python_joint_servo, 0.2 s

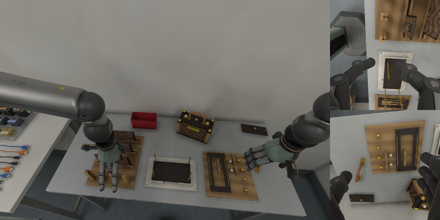R joints 117 69 -131 127 -72 -2 55, 393 -347 269, 1 1 -100, 0 100 1, 108, tips 0 -64 145, 23 62 147, 0 62 147, -23 62 147. L joints 104 47 -124 134 -66 -9 -8, 362 216 239, 0 0 -100, 100 -1 0, 31, tips 0 25 145, 23 -103 129, 0 -23 147, -23 -103 129. Torso joints 928. Base. Camera 133 6 828, 66 6 -75, 9 -100 0
right.servo_j([2.049, 1.200, -2.285, 2.222, -1.249, -0.029, 0.958])
right.gripper.move(0.108)
right.move_thumb(0.000, -0.064, 0.145)
right.move_index(0.023, 0.062, 0.147)
right.move_middle(0.000, 0.062, 0.147)
right.move_ring(-0.023, 0.062, 0.147)
left.servo_j([1.822, 0.824, -2.160, 2.345, -1.155, -0.154, -0.139])
left.gripper.move(0.031)
left.move_thumb(0.000, 0.025, 0.145)
left.move_index(0.023, -0.103, 0.129)
left.move_middle(0.000, -0.023, 0.147)
left.move_ring(-0.023, -0.103, 0.129)
torso.move(0.928)
base.move(0.000, 0.000, 0.000)

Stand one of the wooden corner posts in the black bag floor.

left.servo_j([1.807, 0.822, -2.164, 2.337, -1.148, -0.169, -0.146])
left.gripper.move(0.032)
left.move_thumb(0.000, 0.026, 0.145)
left.move_middle(0.000, -0.024, 0.147)
